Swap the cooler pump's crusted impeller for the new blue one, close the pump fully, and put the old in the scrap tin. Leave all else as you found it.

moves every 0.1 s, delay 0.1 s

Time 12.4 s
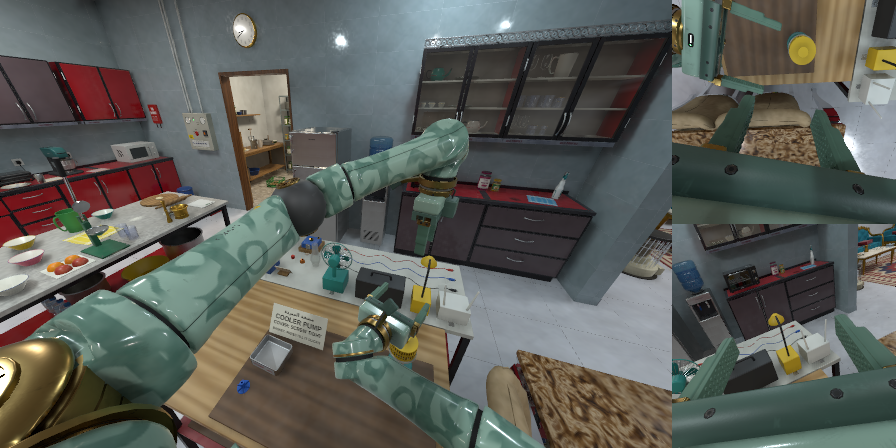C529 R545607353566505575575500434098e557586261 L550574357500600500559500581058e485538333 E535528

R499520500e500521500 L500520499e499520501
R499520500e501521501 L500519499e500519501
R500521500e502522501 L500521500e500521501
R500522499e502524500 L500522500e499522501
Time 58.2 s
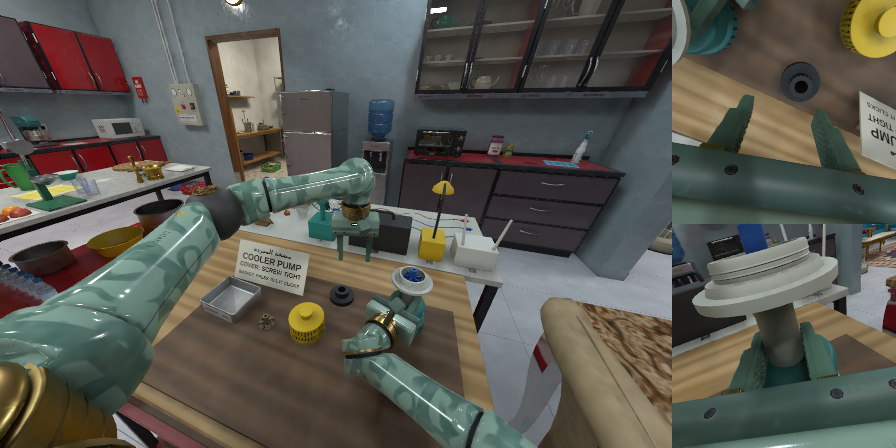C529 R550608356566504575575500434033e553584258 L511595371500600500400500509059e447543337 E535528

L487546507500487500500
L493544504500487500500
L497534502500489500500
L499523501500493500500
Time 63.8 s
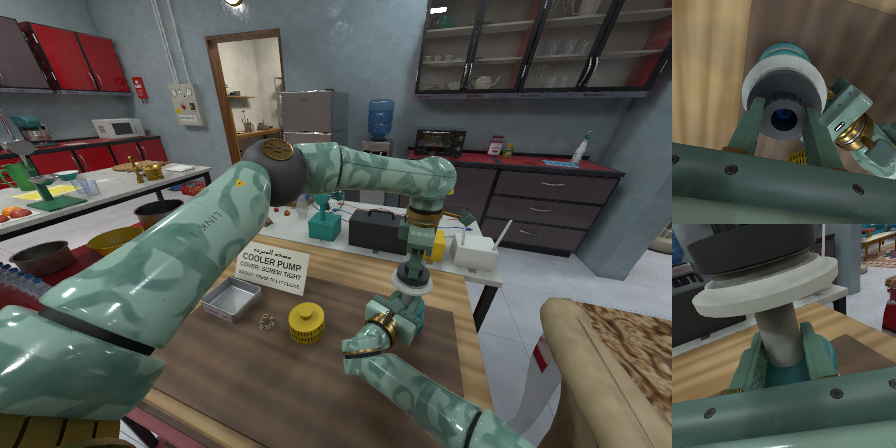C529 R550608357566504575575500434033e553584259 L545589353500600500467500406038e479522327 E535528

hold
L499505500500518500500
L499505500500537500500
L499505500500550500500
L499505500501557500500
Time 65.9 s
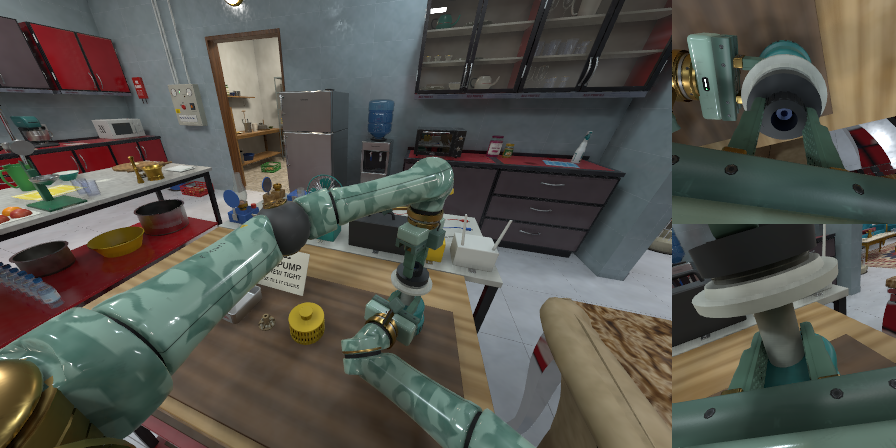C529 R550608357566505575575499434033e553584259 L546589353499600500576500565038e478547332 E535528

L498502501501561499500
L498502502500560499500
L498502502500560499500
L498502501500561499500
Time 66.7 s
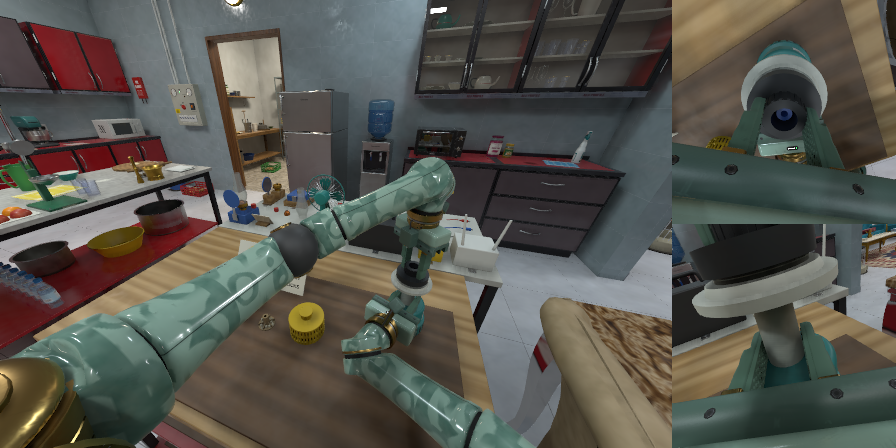C529 R550608357566504575575499434033e553584259 L545589353499600501547501412038e481556330 E535528

L499501501500554499500
L499501501500545499500
L498501500499526499500
L498501500499509499500
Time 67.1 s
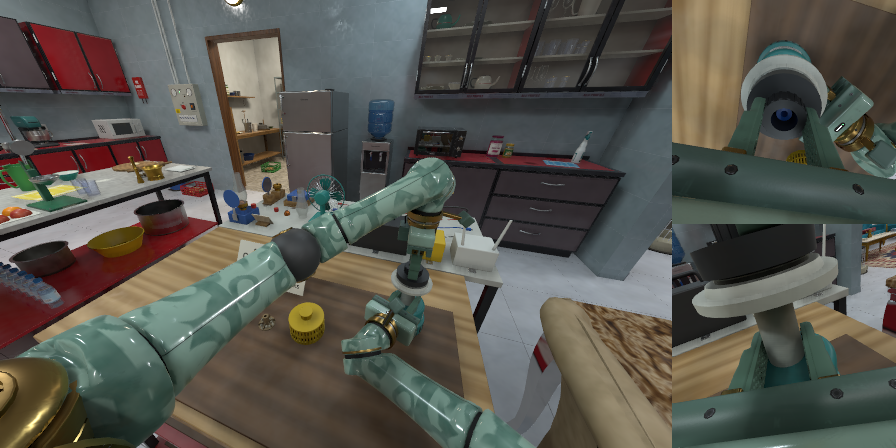C529 R550608357566504575575500434033e553584259 L546589353499600501461501408038e482558329 E535528

hold
L499501500499501500500
hold
hold
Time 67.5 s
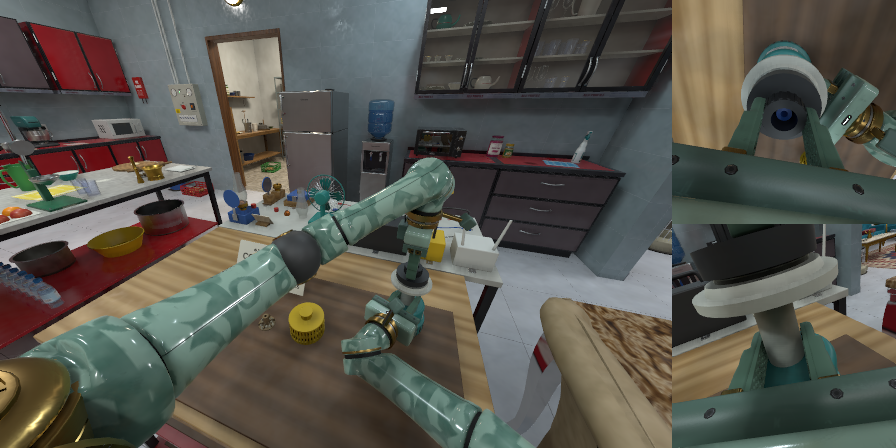C529 R550608357566504575575499434033e553584259 L545589353500600501454501411038e482559329 E535528

L499500501499500499514
L500498501499497500500
L500498501499482500500
L501499500499466500500
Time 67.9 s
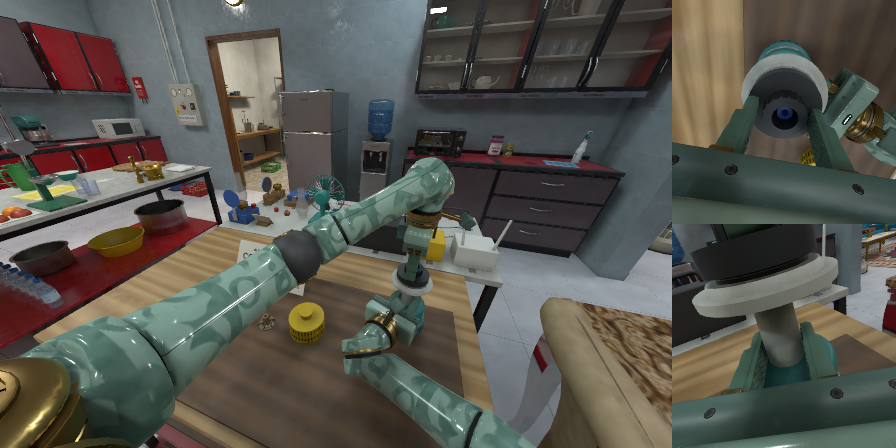C529 R550608357566504575575500434033e553584259 L546589354499600500455500411052e483558329 E535528

L500500500500452500500
L500499500500444500500
L500499500499440500500
L500500500499440500500
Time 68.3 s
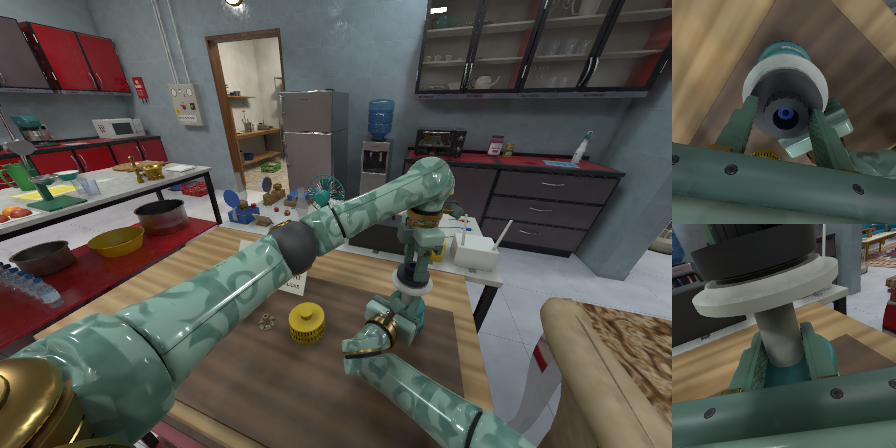C529 R550608357566504575575500434033e553584259 L546589354499600500518501402052e481554330 E535528

L500500500500441500500
L500499500500440500500
L500499501499440500500
L500500501499440500500
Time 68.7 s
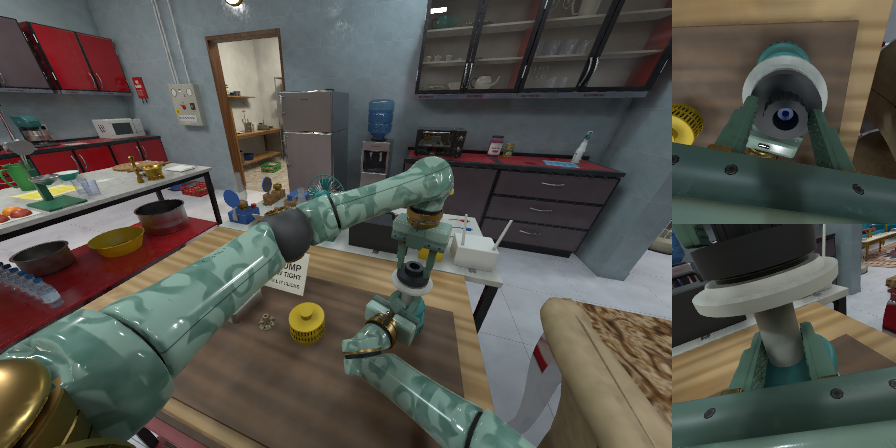C529 R550608357566504575575500434033e553584259 L546589353500600501588500452052e479549332 E535528

L501500500499440500500
L501500499499440500500
L500499500499441500500
L500499501499441500500
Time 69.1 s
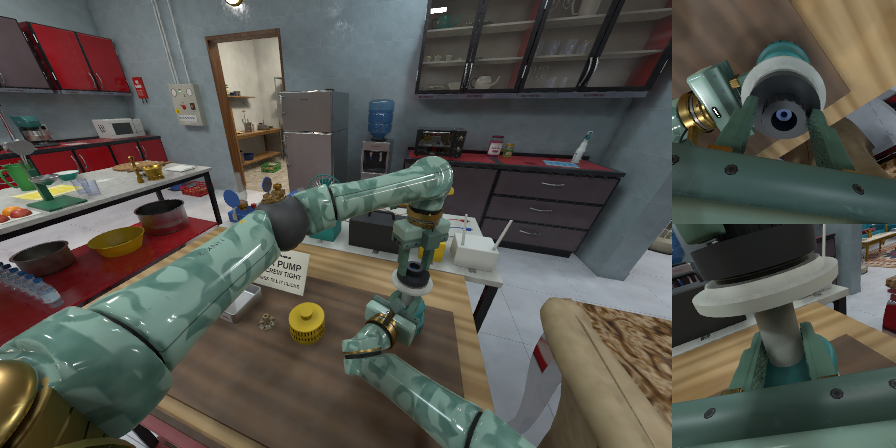C529 R550608357566504575575500434033e553584259 L546589354500600500592500539052e478543332 E535528

L500500500499440501500
L500500500499440501500
L500500500499440500500
L500500500499440500500
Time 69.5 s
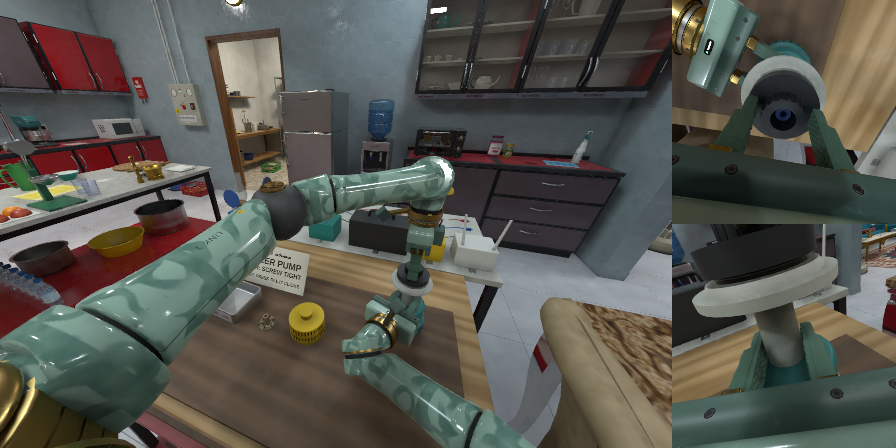C529 R550608357566504575575500434033e553584259 L546589354500600500528500596052e477538332 E535528

L500500500499440500500
L500499500499441500500
L500500500499440501500e502485496
L501500500499440501500
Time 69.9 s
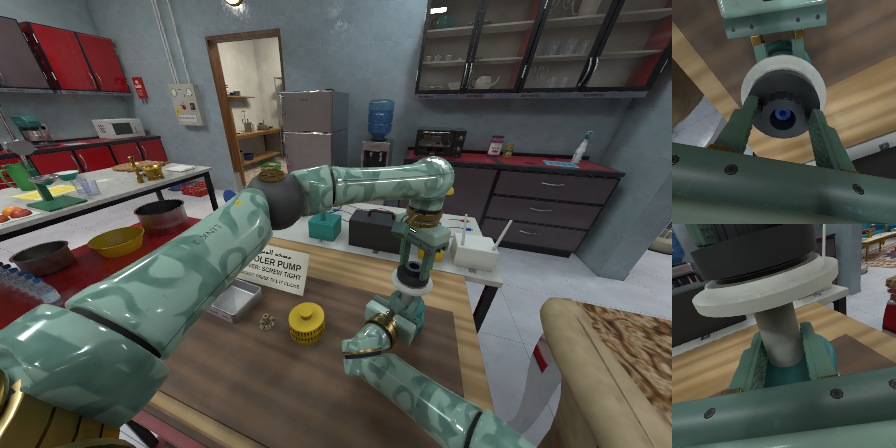C529 R550608357566504575575500434033e553584259 L546589354500600500443500582052e477533331 E535528

L501499500500440500500
L500499500500440500500
L499500501499440500500
L500500501499440500500e502493497
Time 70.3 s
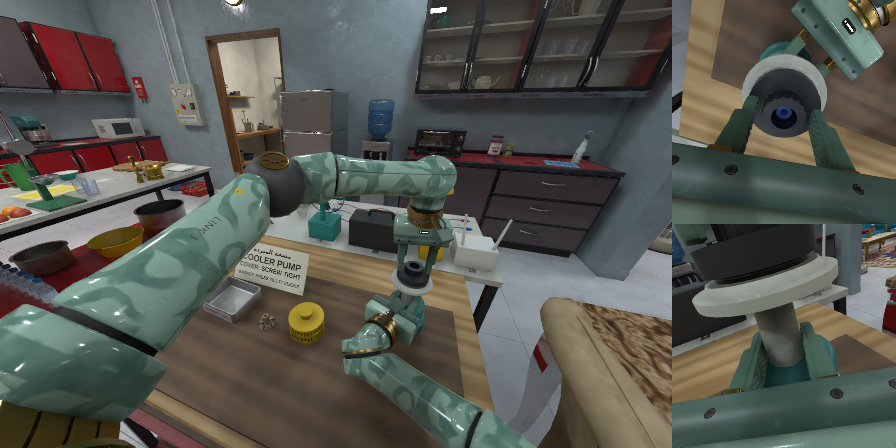C529 R550608356566504575575500434033e553584259 L546588353500600500400500507052e478526329 E535528

L501500500499441500500e499497498
L501500500499442500500
L500500500499447500500
L500500500500456500500
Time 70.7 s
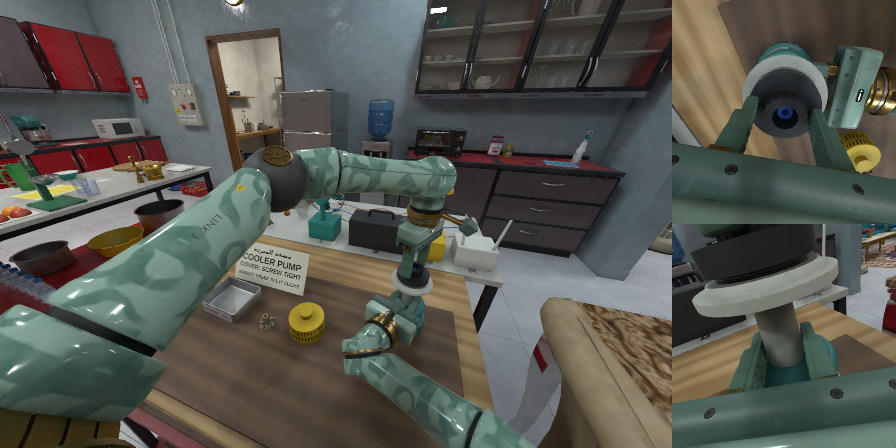C529 R550608357566504575575500434033e553584259 L546589354500600500431500428052e479524328 E535528

L500500500500474500500
L500499500500491500500
L500500500
hold
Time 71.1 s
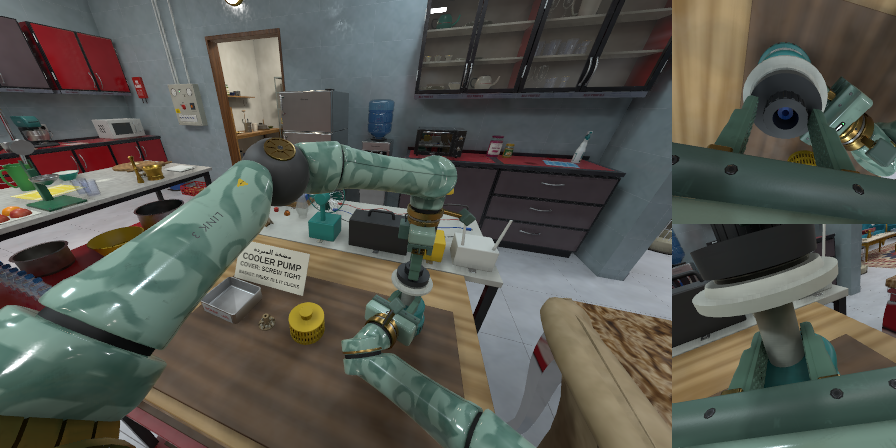C529 R550608357566504575575500434033e553584259 L546588354500600500467500406052e480522327 E535528

hold
hold
L500500500500500500460
L500500500500500500460
L500500501500500500461
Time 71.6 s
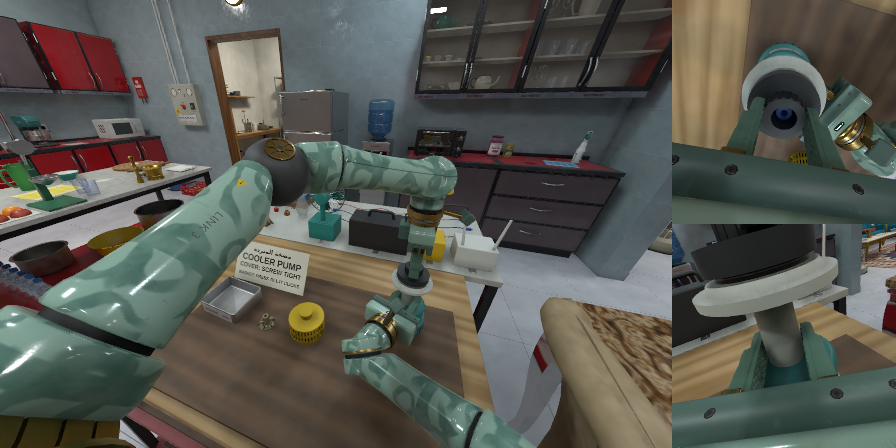C529 R550608357566504575575500434033e553584259 L546589353500600500466500406039e480522327 E535528

hold
L500500501500507500500
L500500501501520500500
L500500501501536500500
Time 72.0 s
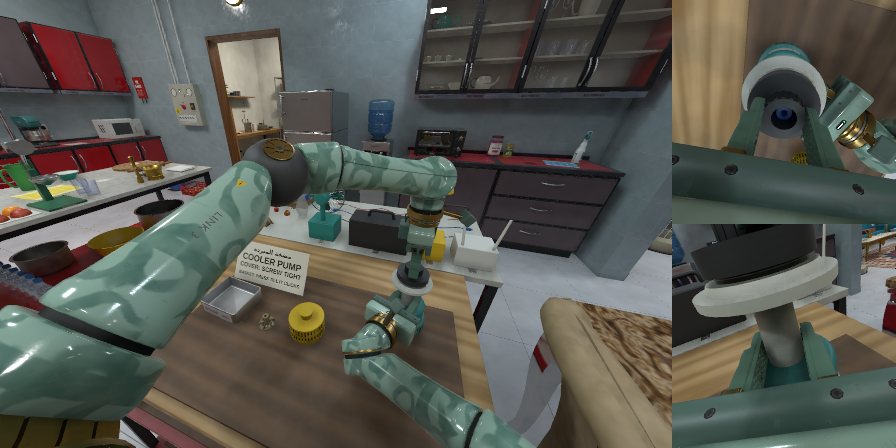C529 R550608357566504575575500434033e553584259 L546589353500600500459500409038e479522327 E535528

L500500501501550500500
L500500501501557500500
L500500501501559500500
L500500501501560499500
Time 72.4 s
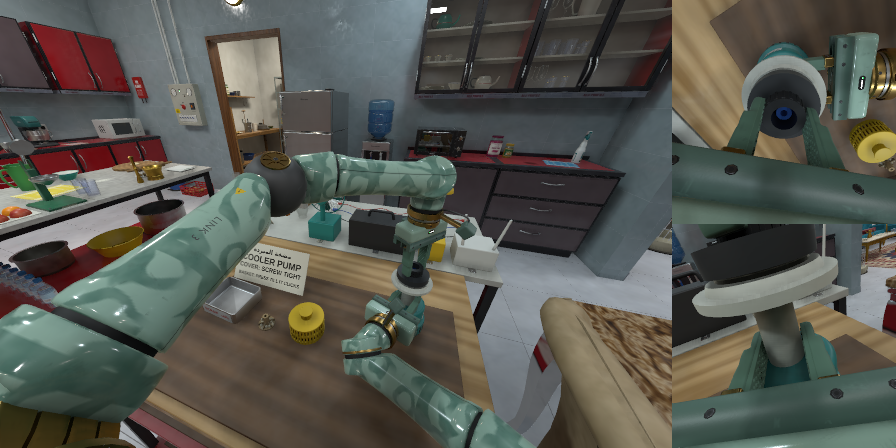C529 R550608357566504575575500434033e553584258 L546589353500600499408499460038e478527329 E535528

L500500501501560499500
L500500501502560499500
L500500501501560499500e496509502
L500500501501560499500
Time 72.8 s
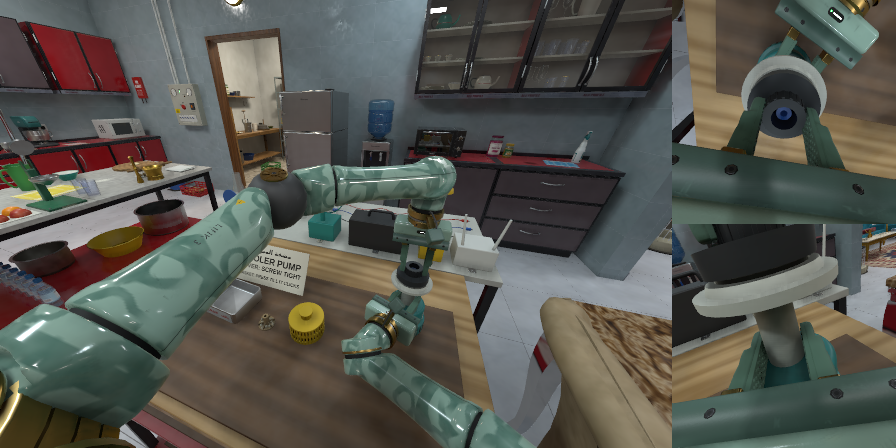C529 R550608357566504575575500434033e553584259 L546589353499600500411499546038e478533331 E535528

L500500501501560499500
L499500501501560499500
L499500501500560499500
L499500501500560499500
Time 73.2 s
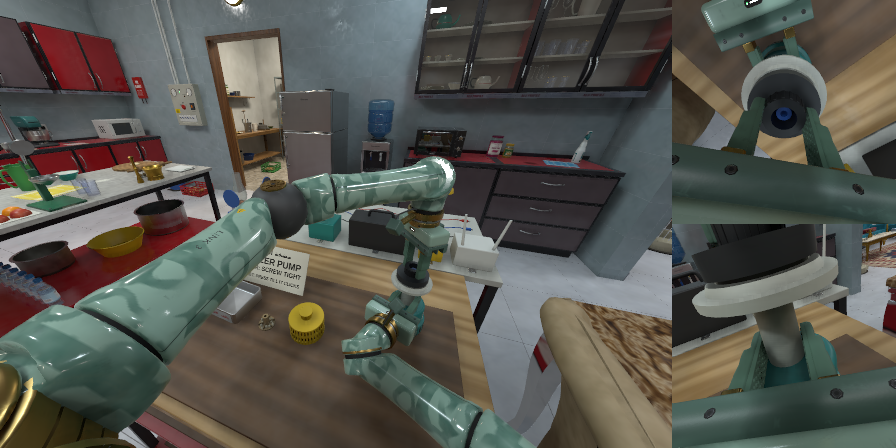C529 R550608357566504575575500434033e553584259 L546589353499600500480500598038e477538332 E535528

L499501501501560499500
L499501501501560499500
L499501501501560499500
L499501501501560499500
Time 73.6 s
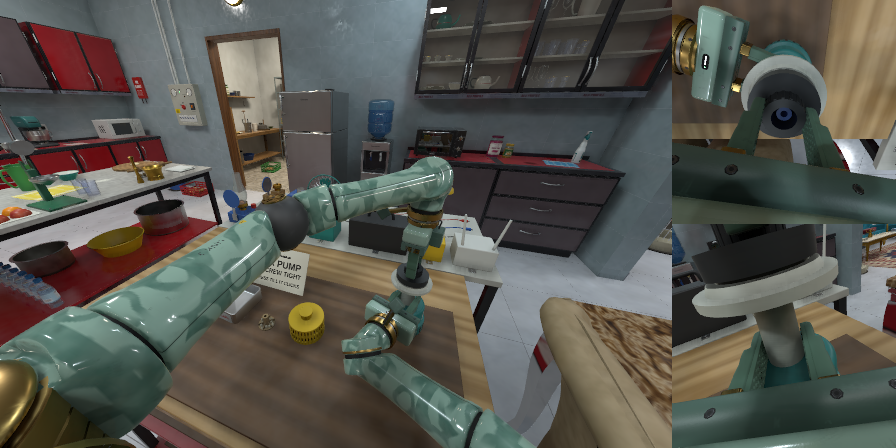C529 R550608357566504575575500434033e553584259 L546589353500600500564500577038e478544332 E535528

L499501501501560499500
L499501501501560499500
L499501501501560499500
L499501501501560499500
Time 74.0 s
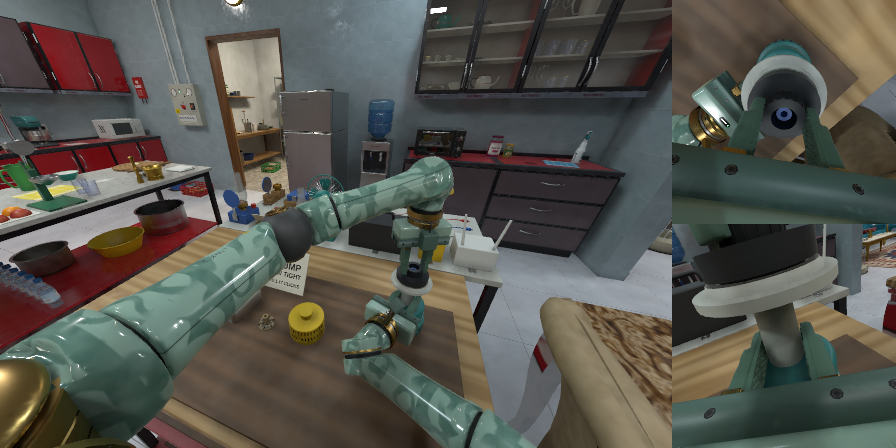C529 R550608357566504575575499434033e553584259 L546589353499600499600501499038e479549331 E535528

L499501501501560499500
L499501501501561498500
L499501501501560498500
L499501501500554498500e500508500
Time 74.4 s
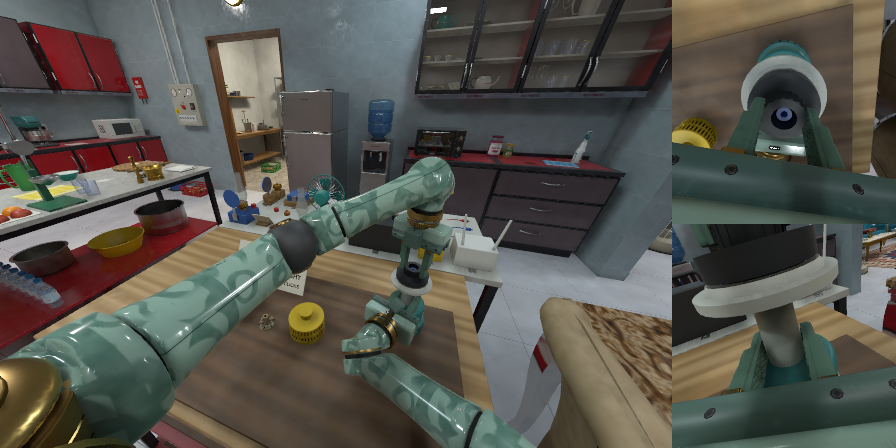C529 R550608357566504575575499434033e553584259 L546589353499600500562501422038e481554330 E535528

L500501501500544499500
L500501501500533499500e499502500
L499501501500526499500e497499501
L499501501500521499500
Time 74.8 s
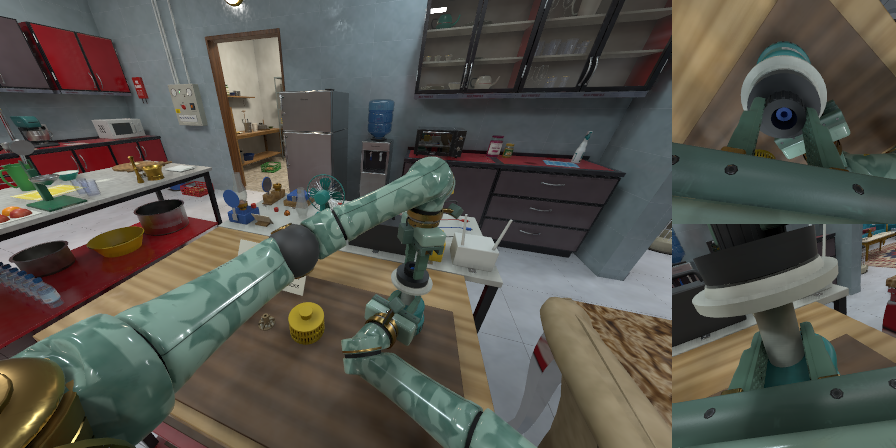C529 R550608357566505575575499434033e553584259 L546589353500600500507500400038e482556330 E535528

L499501501500518500500
L499501501500516500500
L499501501500514500500
L499501501500510500500
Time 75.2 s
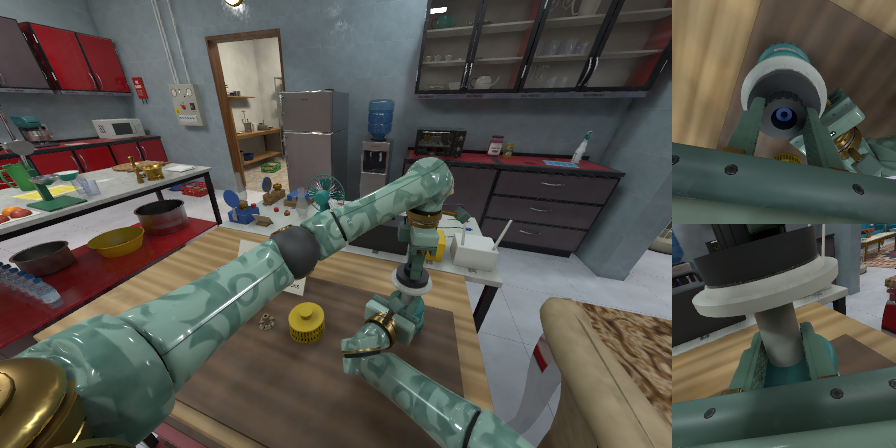C529 R550608357566505575575499434033e552584259 L546589353500600500482500402038e482557330 E535528

L499501501500507500500
L499501501500505500500
L499501501500504500500
L499501501500504501500
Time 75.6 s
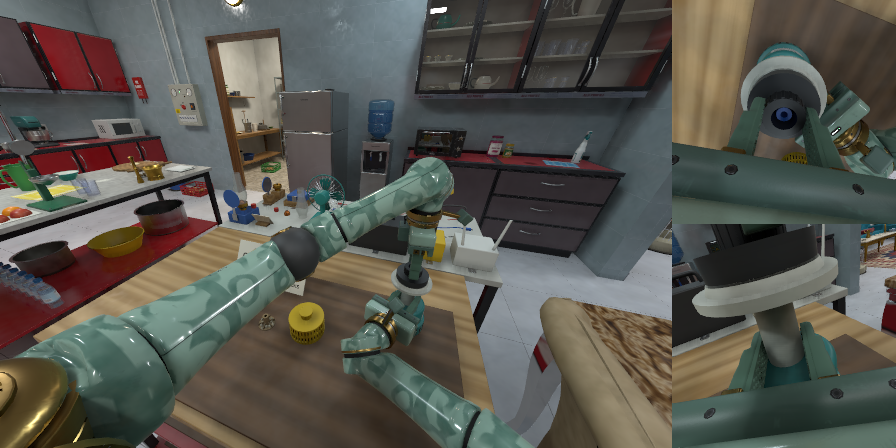C529 R550608357566504575575499434033e552584259 L546589353500600500473500404038e482558329 E535528

L499501501500505501500
L499501501500505500500
L499501501500504500500
L500501501500504500500
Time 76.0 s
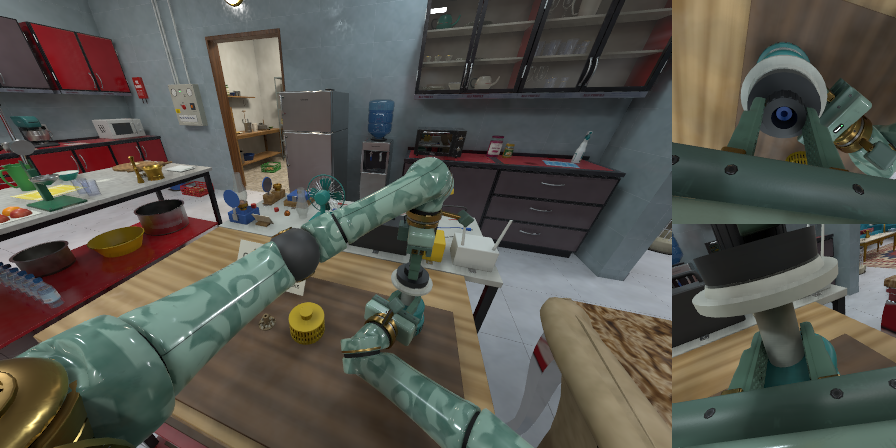C529 R550608357567504574575500433033e552584259 L546589353500600500468500405038e482558329 E535528

L500501501500504501500
L500501501500504501500
L500501501500504500500
L500501501500506500500
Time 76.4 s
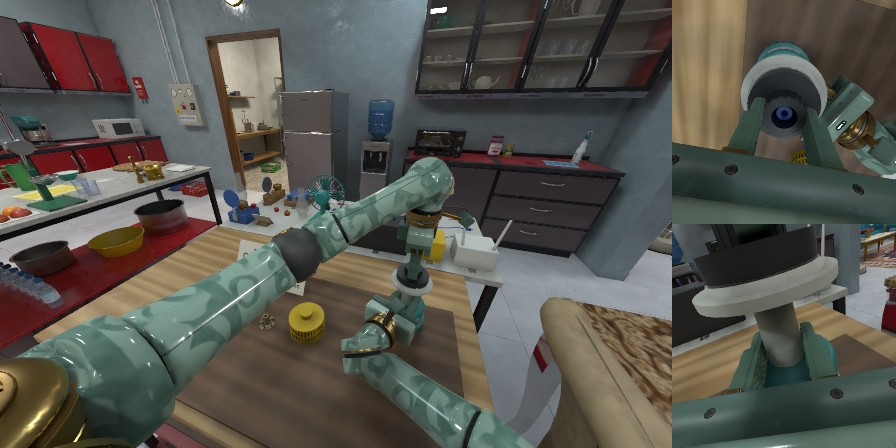C529 R550608357566505575575500434033e552584259 L546589354500600500463500407038e482558329 E535528

R500500500500500500500 L500500501500500500500
hold
hold
hold
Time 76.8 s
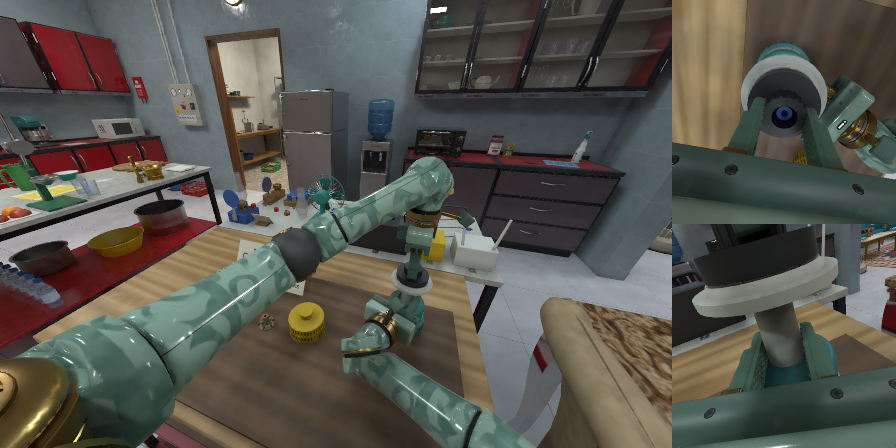C529 R550608357566505575575499434033e552584259 L545589353500600499462499407038e482558329 E535528

hold
L500500500500499500510
L500500500500499500507
L500499500
hold
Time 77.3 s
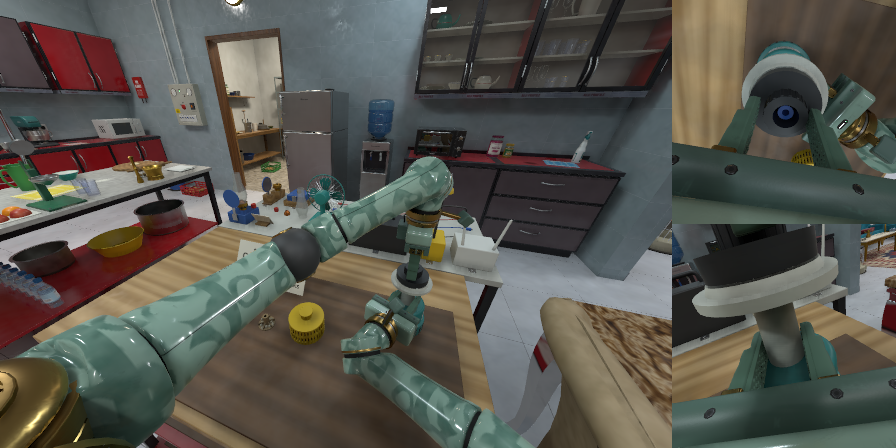C529 R550608356566504575575500434033e552584258 L545589354500600499462499407045e482558329 E535528

L500496498500499500509
L495486498500498500500
L486477498501496500500
L469481496500493500500
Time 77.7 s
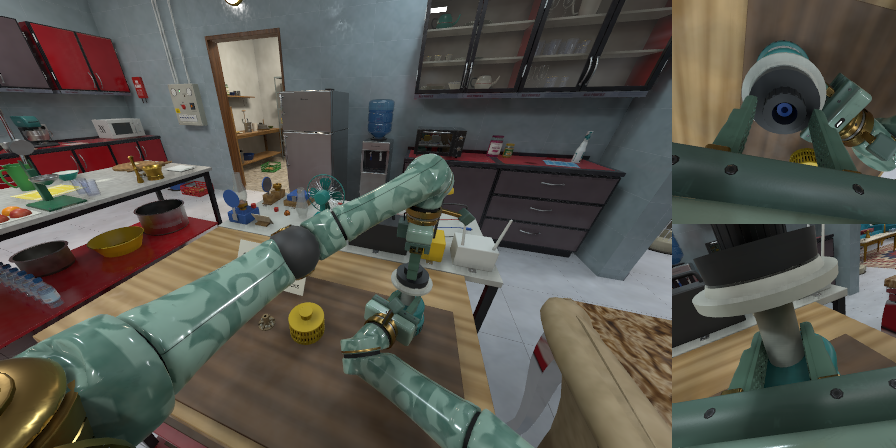C529 R550608356566504575575500433033e552584258 L545586353500600499464499407054e481556330 E535528

L452490495500491500504
L443497493499490500500
L443501492499489501500e437491509
L444505492499489501500e438491504
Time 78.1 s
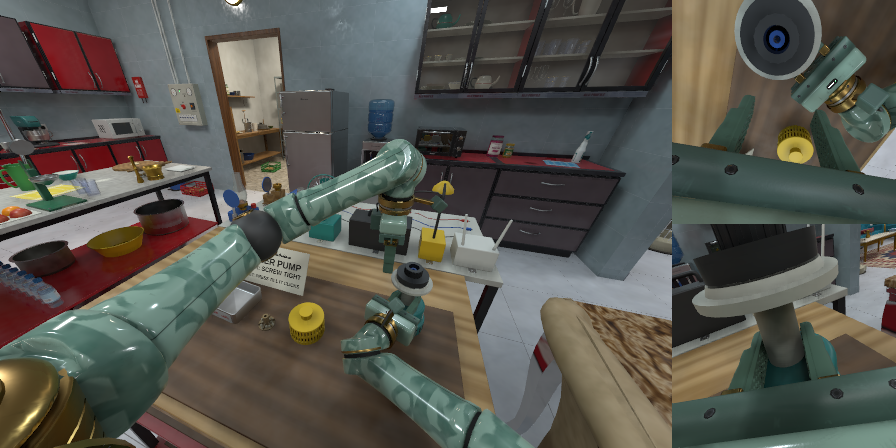C529 R550608356566504575575500434033e553584258 L527581352501600501475501403058e461552336 E535528

L444508493499489501500
L445513493499490501500
L446519493499489500500
L450527494499489500500
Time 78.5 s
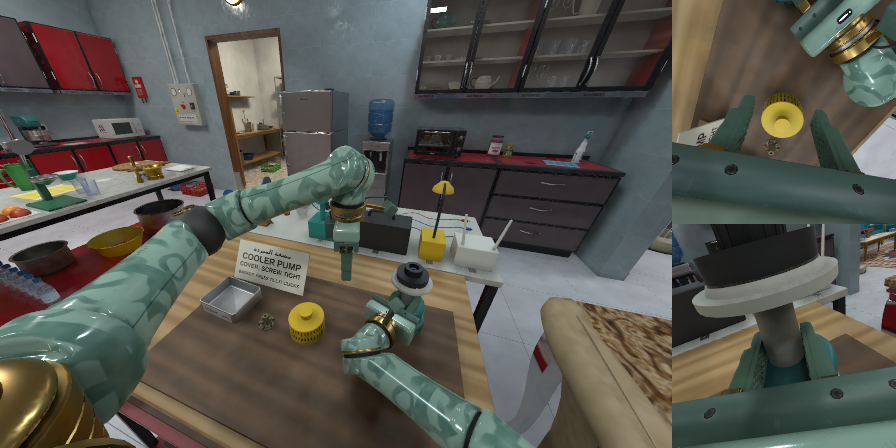C529 R550608356566504575575500434033e553584258 L504584349500600501491501400058e436551336 E535528

L456534495499489501500
L466542496499489501500
L477544497499490500500
L487538498500492500500
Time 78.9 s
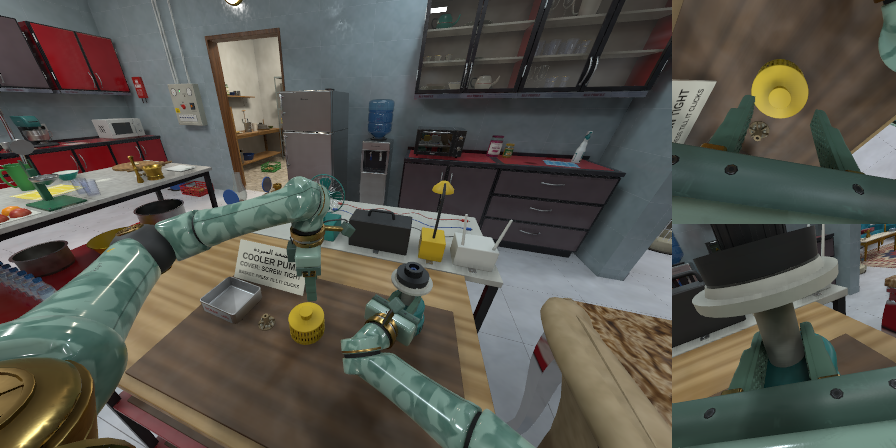C529 R550608356566505575575500434033e553584258 L485599347500600500507500400058e416558330 E535528

L494528499500495501500
L498515499
L500504500500499500500
hold
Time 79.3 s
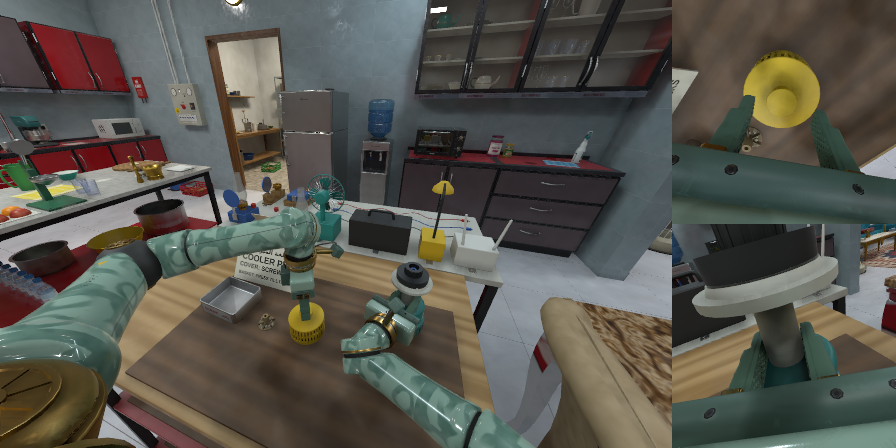C529 R550608356566505575575500434033e553584258 L481611346499600499515500401058e412562327 E535528

hold
L500510501
L500519501
L499519501
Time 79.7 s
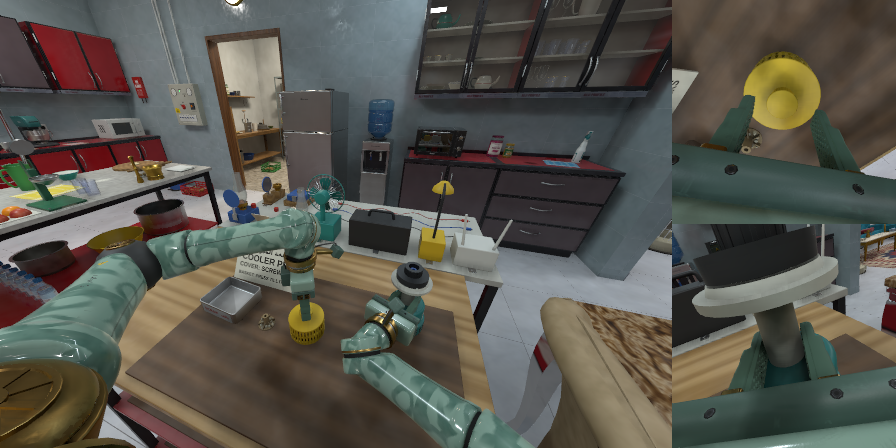C529 R550608356566505575575500434033e552584258 L481611346500600500515500401058e412563327 E535528

L500514500
L500507500
L500502500
hold
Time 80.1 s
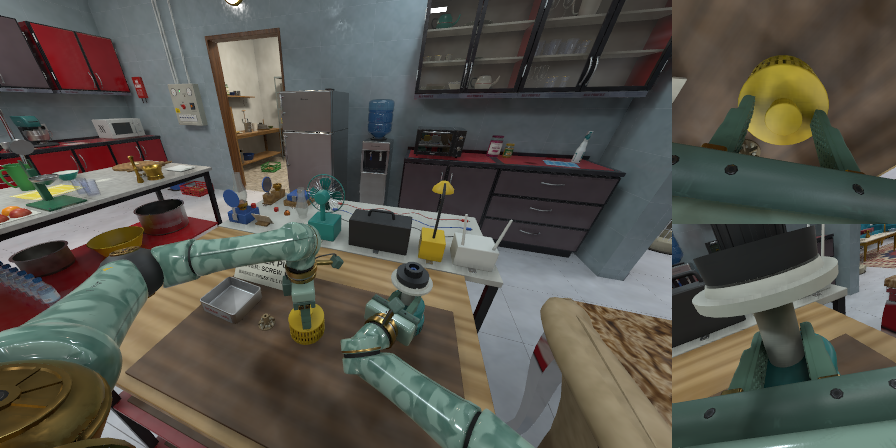C529 R550608356566504575575500433033e552584258 L481619346500600499515499401058e412566326 E535528

hold
L500500500500500500460
L500500500500500500460
L500500500500500500460
L500500499500500500467
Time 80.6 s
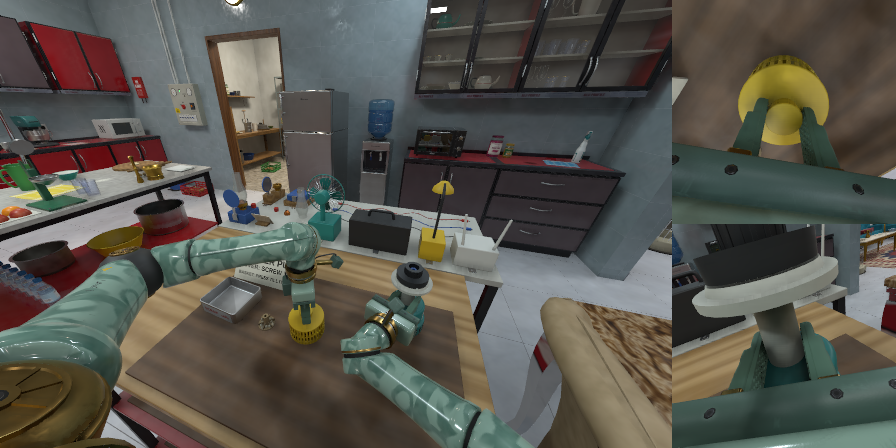C529 R550608356566504575575500433033e552584258 L481619347500600500515500401033e412566326 E535528

hold
hold
L501490500
L501471500
L503455500
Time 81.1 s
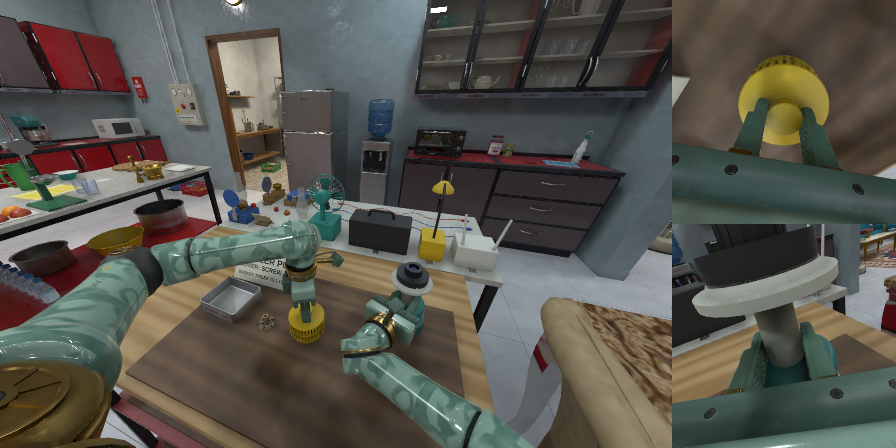C529 R550608356566504575575500433033e552584258 L481617347500600500515500401032e412565326 E535528

L507447500
L513445501
L519446502
L526450503
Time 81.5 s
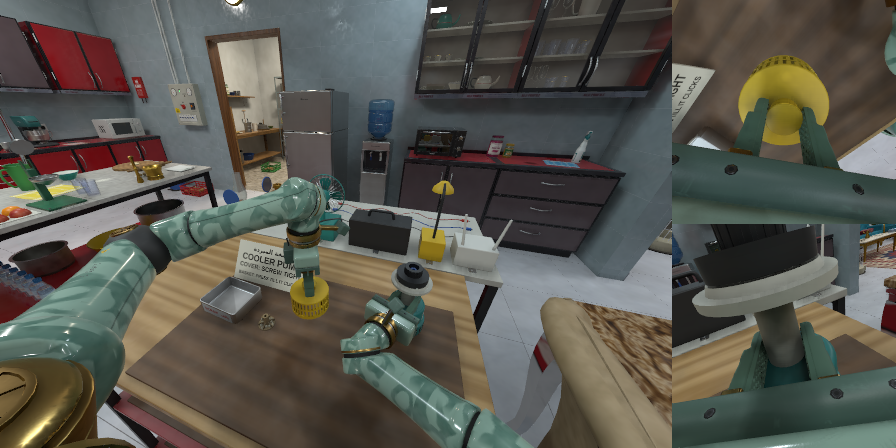C529 R550608356567504574575500433033e552584258 L485594347500600500516500401032e416556330 E535528

L534455503500501500500
L541461504e541471512
L546468505e545471509
L551475505e550478506
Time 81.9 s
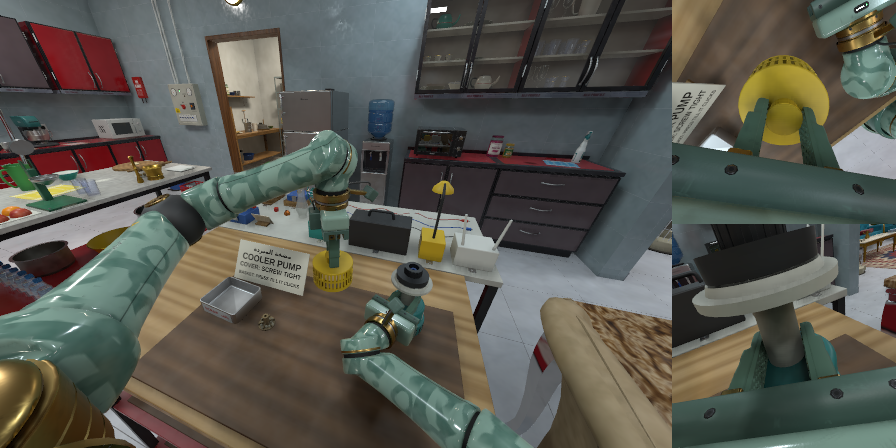C529 R550608356567504574574500433033e552584258 L501576349500600499515500401032e431545335 E535528

L554483505e554487503
L556490506
L557495506
L557500506
